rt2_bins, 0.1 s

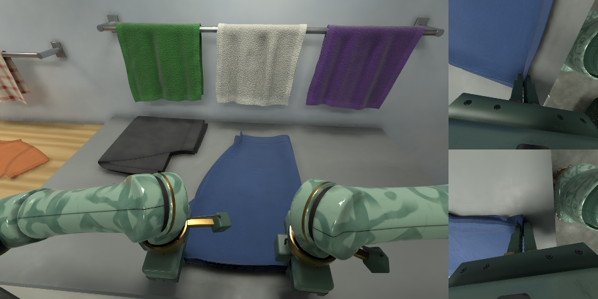R 396 -104 837, 14 0 -99, -99 0 -14, 6. L 395 111 835, 14 0 -99, -99 0 -14, 4. Base. Head 5 38. Camera 208 7 1258, 79 7 -61, 9 -100 0

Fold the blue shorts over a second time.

0 128 128 128 128 128 128 241 128 128 128 128 128 128 252 128 128 128 128 128
